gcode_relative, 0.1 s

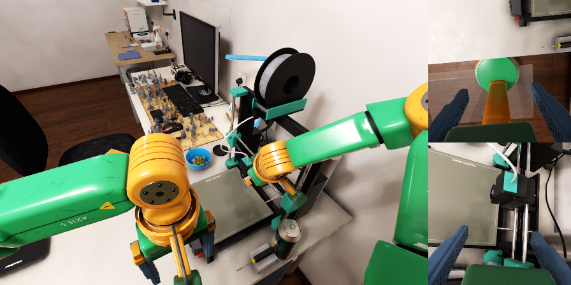R 410 -320 290, 45 -31 -84, 0 -94 35, 80. L 275 -50 357, 0 0 -100, 0 -100 0, 80. Camera 142 -41 726, 68 -34 -65, -45 -89 0

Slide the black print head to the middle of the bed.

T1 G91 G1 X-1.0 Y1.1 Z1.6 A0.0 B0.1 C0.3 S79.7
